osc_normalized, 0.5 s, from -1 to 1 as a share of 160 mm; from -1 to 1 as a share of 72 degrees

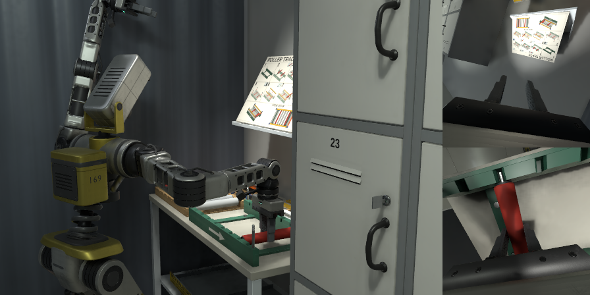R 214 -550 43, 0 0 -100, 43 90 0, 32. L 312 43 757, 40 -87 -28, 88 45 -13, 41. Camera -980 -1346 551, 76 62 -16, 63 -78 -1

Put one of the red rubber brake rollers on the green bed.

[0.001, 0.000, -0.010, 0.000, 0.000, 0.000, 0.21, 0.000, 0.000, 0.000, 0.000, 0.000, 0.000, 0.26]
